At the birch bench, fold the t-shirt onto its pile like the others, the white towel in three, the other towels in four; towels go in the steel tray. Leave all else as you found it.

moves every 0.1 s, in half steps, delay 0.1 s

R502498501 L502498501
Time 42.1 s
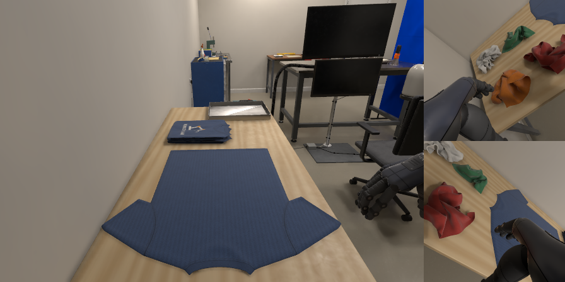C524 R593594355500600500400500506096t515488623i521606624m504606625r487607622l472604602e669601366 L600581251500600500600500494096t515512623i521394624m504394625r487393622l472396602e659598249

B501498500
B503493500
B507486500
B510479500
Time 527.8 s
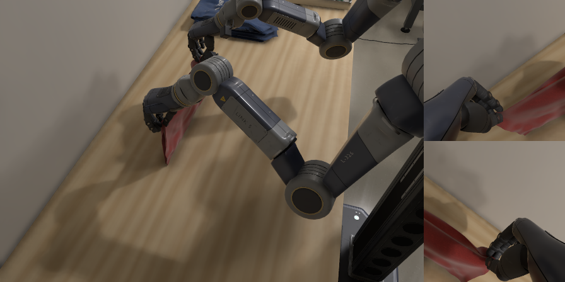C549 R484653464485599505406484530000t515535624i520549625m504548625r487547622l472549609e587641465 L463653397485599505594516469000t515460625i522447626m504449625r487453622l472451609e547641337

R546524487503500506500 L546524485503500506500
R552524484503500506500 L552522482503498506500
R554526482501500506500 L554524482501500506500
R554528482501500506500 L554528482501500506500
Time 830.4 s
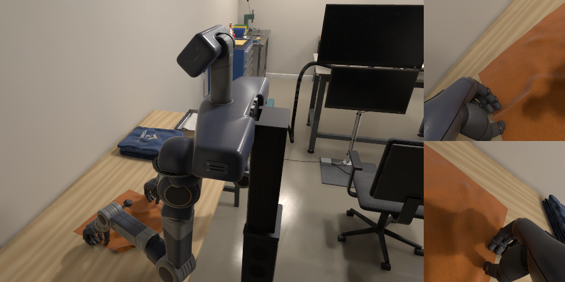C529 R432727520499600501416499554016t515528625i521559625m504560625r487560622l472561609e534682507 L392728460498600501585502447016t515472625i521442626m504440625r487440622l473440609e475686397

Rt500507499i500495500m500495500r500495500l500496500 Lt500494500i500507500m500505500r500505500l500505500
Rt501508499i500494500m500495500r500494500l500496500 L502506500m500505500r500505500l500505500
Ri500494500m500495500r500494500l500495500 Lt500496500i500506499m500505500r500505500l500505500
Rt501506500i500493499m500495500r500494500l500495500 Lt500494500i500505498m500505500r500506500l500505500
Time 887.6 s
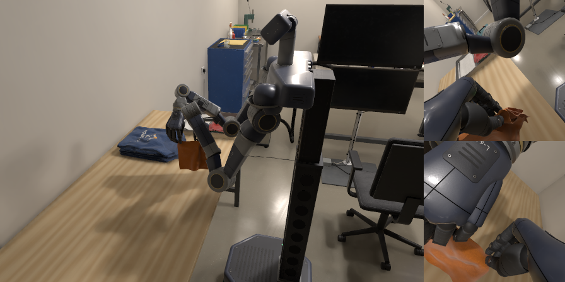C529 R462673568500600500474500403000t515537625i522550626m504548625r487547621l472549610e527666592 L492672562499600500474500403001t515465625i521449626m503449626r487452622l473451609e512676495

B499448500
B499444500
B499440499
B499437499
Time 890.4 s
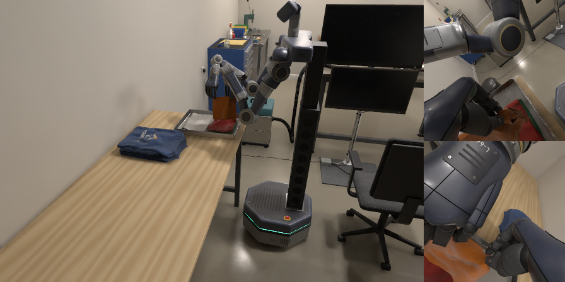C529 R504672711500600500473500404000t515537625i522550626m504548625r487547621l472549610e569666735 L533672705499600500473500404001t515465625i521449626m503449626r487452622l473451609e553676638

hold
hold
hold
hold
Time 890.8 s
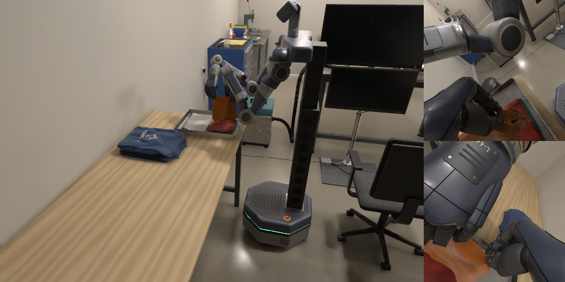C529 R504672712500600500473500404000t515537625i522550626m504548625r487547621l472549610e568666735 L533672706499600500473500404001t515465625i521449626m503449626r487452622l473451609e553676638

hold
hold
hold
hold
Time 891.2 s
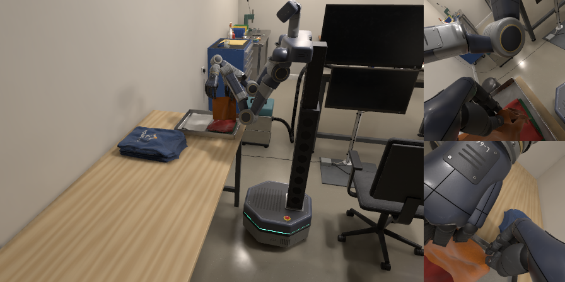C529 R504672711500600500473500404000t515537625i522550626m504548625r487547621l472549610e568666735 L533673705500600500473500404001t515465625i521449626m503449626r487452622l473451609e553676638

hold
hold
hold
hold
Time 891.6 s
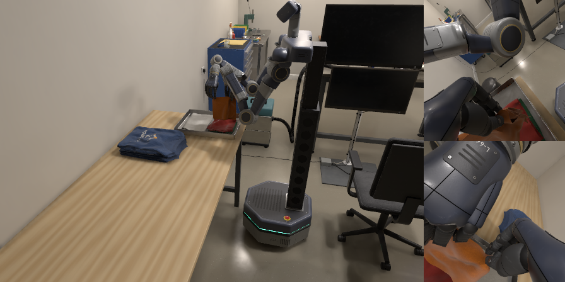C529 R504672712500600500473500404000t515537625i522550626m504548625r487547621l472549610e568666735 L533672706499600500473500404001t515465625i521449626m503449626r487452622l473451609e553676638

hold
hold
hold
hold
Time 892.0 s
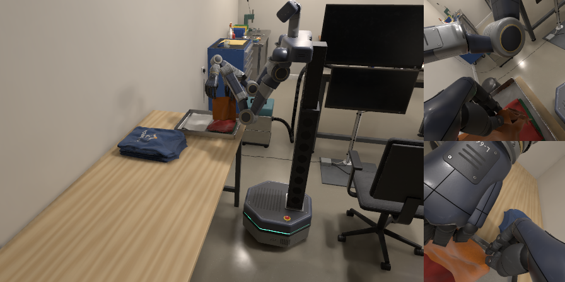C529 R504672712500600500473500404000t515537625i522550626m504548625r487547621l472549610e568666735 L533672706499600500473500404001t515465625i521449626m503449626r487452622l473451609e553676638

hold
hold
hold
hold
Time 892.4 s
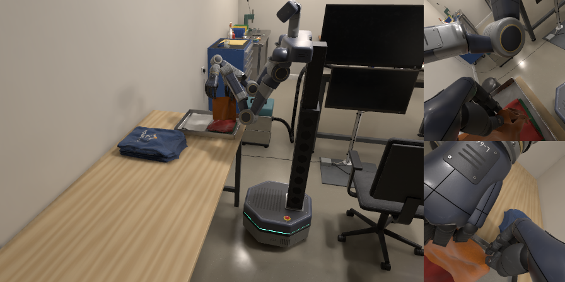C529 R504672712500600500473500404000t515537625i522550626m504548625r487547621l472549610e568666735 L533672706499600500473500404001t515465625i521449626m503449626r487452622l473451609e553676638

hold
hold
hold
hold
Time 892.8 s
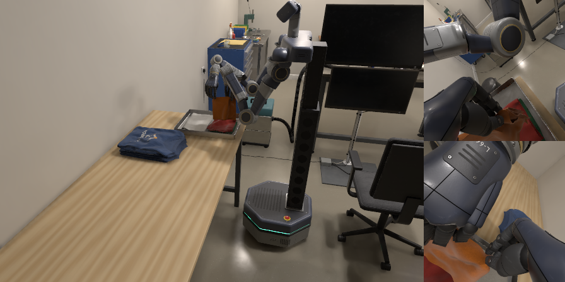C529 R504672712500600500473500404000t515537625i522550626m504548625r487547621l472549610e568666735 L533672706499600500473500404001t515465625i521449626m503449626r487452622l473451609e553676638

R495502481 L495502481e499498484
R490504462498500502500 L490504464498500500500e500496465
R488504453 L487506455e501492460
R488506453498498502500 L485506455498498502500e503492460
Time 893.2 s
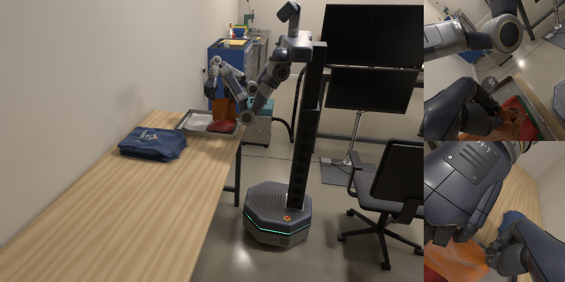C529 R502673705500600499473499404000t515537625i522550626m504548625r487547621l472549610e568665733 L531674699500600500473499404001t515465625i521449626m503449626r487452622l473451609e554675632

R487506455 L487506455496498501500e501492460
R487506457498500502500 L489504458e501490460
R488506462496500501500 L488506462496500499500e503488460
R490510464 L488510463e504488462
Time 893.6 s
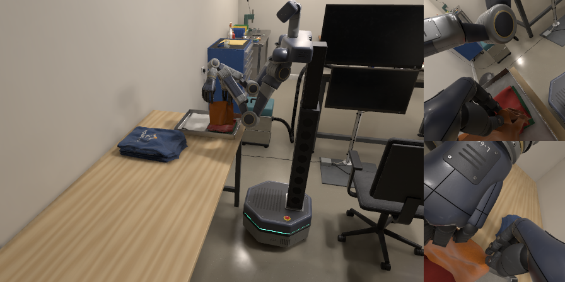C529 R498675695499600497474497403000t515537625i522550626m504548625r487547621l472549610e567663729 L528675689499600497474497403001t515465625i521449626m503449626r487452622l473451609e555673623

R492514466496500501500 L490514466496500501500e506490463
R493516470496500501500 L493516470e506488463
R496518475495500503500 L496518477496500501500e508488465
R497520481495500503500 L497522481494500501500e507488469
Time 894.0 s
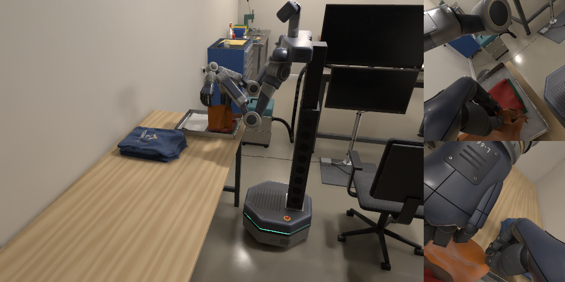C529 R496679688498600495474494403000t515537625i522550626m504548625r487547621l472549610e568663727 L526679682499600495474495404001t515465625i521449626m503449626r487452622l473451609e557671615

R500524490 L500522488496500501500e506492477
R501522494498500502500 L501522494498500502500e509496483
R503522496496500501500 L500522498498500502500e508498487
R502520498 L502520498e506498489
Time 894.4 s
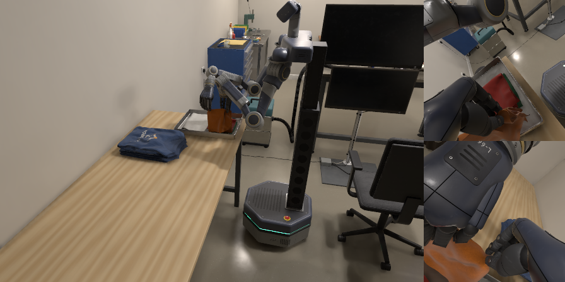C529 R496684686498600492475492404000t515537625i522550626m504548625r487547621l472549610e570664727 L525684680498600492474492404001t515465625i521449626m503449626r487452622l473451609e559670611

R502514500 L502512500e503498492
hold
hold
hold
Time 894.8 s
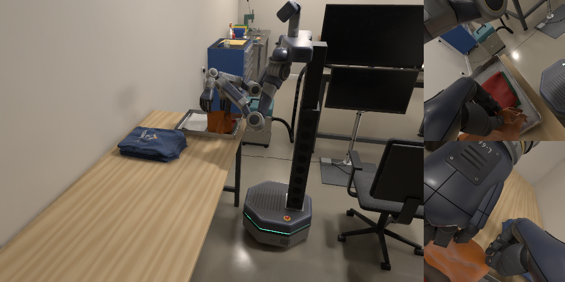C529 R496686685498600492475491404000t515537625i522550626m504548625r487547621l472549610e570665727 L525686680498600492474492404001t515465625i521449626m503449626r487452622l473451609e560670610

hold
hold
hold
hold
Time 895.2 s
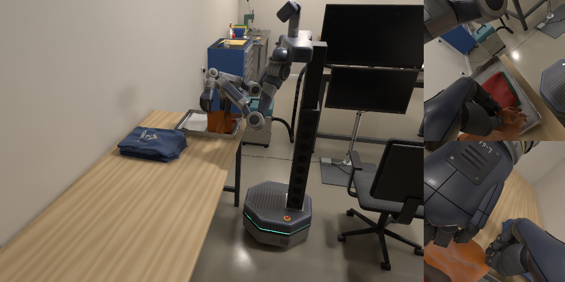C529 R496686686498600492475491404000t515537625i522550626m504548625r487547621l472549610e570665727 L525686680498600492474492404001t515465625i521449626m503449626r487452622l473451609e560670610

hold
hold
hold
hold
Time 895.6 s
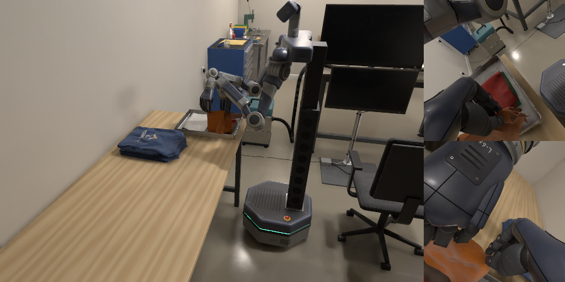C529 R496686686498600492475491404000t515537625i522550626m504548625r487547621l472549610e570665727 L525686680498600492474492404001t515465625i521449626m503449626r487452622l473451609e560670610

R504506503 L506508503
R505514505 L505516505
R506516511 L507518509498498502500
R508514515 L508514513
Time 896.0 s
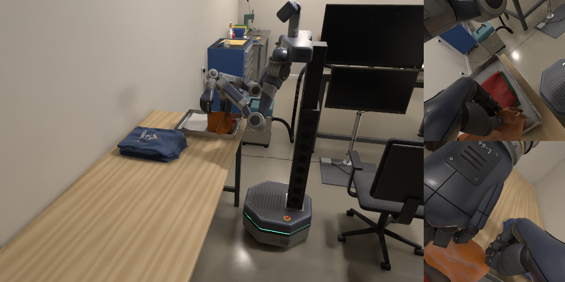C529 R496688686498600492475492404000t515537625i522550626m504548625r487547621l472549610e571666728 L525689681498600491475491404001t515465625i521449626m503449626r487452622l473451609e561671611

R508510524498500502500 L510508522
R511506530 L511506530498500502500
R512502535498500502500 L512504535
R512502537 L512502537498500502500
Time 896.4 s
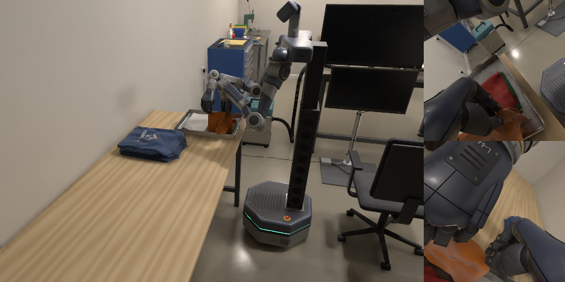C529 R498690692497599490475490404000t515537625i522550626m504548625r487547621l472549610e574669731 L527691687497599490475489404001t515465625i521449626m503449625r487452622l473451609e560671614

R511500540496500499500 L513500541498500502500
R513502543496500499500 L513502543498500502500
R515504543496500501500 L515504543496500501500
R515508545496500501500 L515506543496500501500
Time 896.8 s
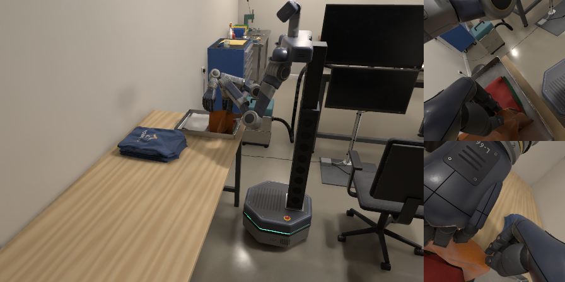C529 R500691701496599488475487404000t515537625i522550626m504548625r487547621l472549610e576671734 L529691695496599487475487404001t515465625i521449626m503449625r487452622l473451609e555671618

R515510545494500501500 L515512543493500503500
R513514543491500503500 L513516543491500503500
R513520543489498502500 L513520543491500503500
R513526543489500502500 L513526541491500505500
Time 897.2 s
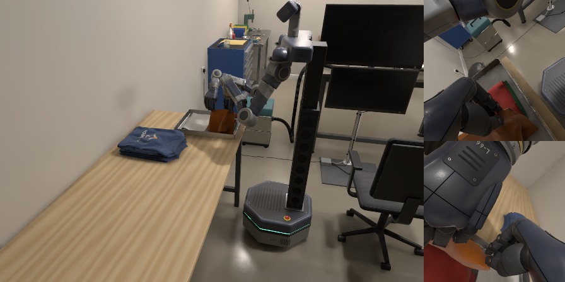C529 R502694710495598481475481405000t515537625i522550626m504548625r487547621l472549610e579674738 L532695705495598481475480405001t515465625i521449626m503449625r487452622l473451609e549670625

R513530541489500504500 L514530539489500504500
R514532537489500504500 L514532539489500502500e474490532
R512532535489500502500 L512532537491500503500
R510532534491500503500 L511532532491500505500
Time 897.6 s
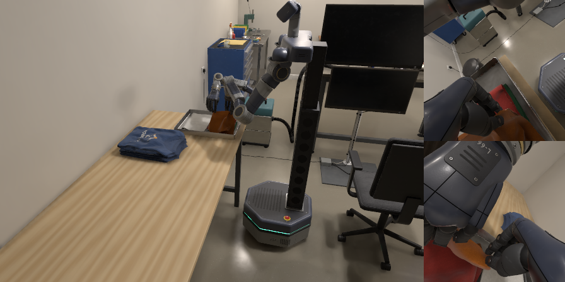C529 R505701718493596473476472407000t515537625i522550626m504548625r487547621l472549610e583677741 L534702713493596473476472407001t515465625i521449626m503449625r487452622l473451609e544668632

R511532532491500503500 L511534530491500503500
R511532530491500503500 L511534530491500503500
R509532528491500503500 L509530528491500503500
R508530526491500503500 L508528526491500503500
